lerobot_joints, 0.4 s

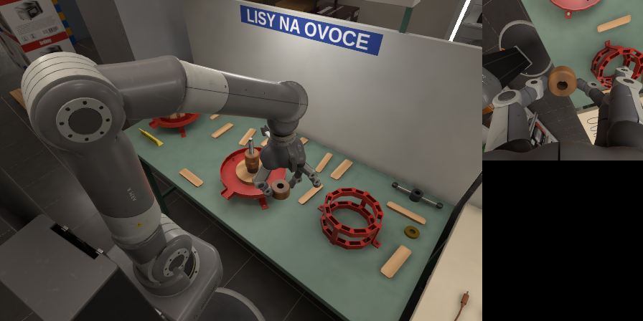R joints 11 -6 -14 126 -22 71 -4, 382 -152 302, -1 0 -100, 78 -62 0, 48, tips 0 -38 175, 30 103 174, 0 34 177, -30 99 175. Torso joints 725. Base. Camera -101 -361 926, 59 41 -70, 51 -86 -7
{"j1.pos": 10.7, "j2.pos": -6.5, "j3.pos": -13.5, "j4.pos": 126.1, "j5.pos": -21.8, "j6.pos": 71.0, "j7.pos": -4.3, "grip.pos": 32, "thumb_x.pos": 0.0, "thumb_y.pos": -37.6, "thumb_z.pos": 175.5, "index_x.pos": 30.3, "index_y.pos": 102.7, "index_z.pos": 173.6, "middle_x.pos": 0.0, "middle_y.pos": 34.0, "middle_z.pos": 177.4, "ring_x.pos": -30.3, "ring_y.pos": 98.7, "ring_z.pos": 175.3, "t1.pos": 725.3, "forward.pos": 0.0, "left.pos": 0.0, "turn_left.pos": 0.0}

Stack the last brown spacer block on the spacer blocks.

{"j1.pos": 3.8, "j2.pos": 0.7, "j3.pos": -6.4, "j4.pos": 118.8, "j5.pos": -19.5, "j6.pos": 71.3, "j7.pos": -1.7, "grip.pos": 22, "thumb_x.pos": 0.0, "thumb_y.pos": -28.4, "thumb_z.pos": 173.8, "index_x.pos": 30.3, "index_y.pos": 107.9, "index_z.pos": 170.0, "middle_x.pos": 0.0, "middle_y.pos": 22.1, "middle_z.pos": 174.3, "ring_x.pos": -30.3, "ring_y.pos": 99.5, "ring_z.pos": 174.8, "t1.pos": 725.3, "forward.pos": 0.0, "left.pos": 0.0, "turn_left.pos": 0.0}
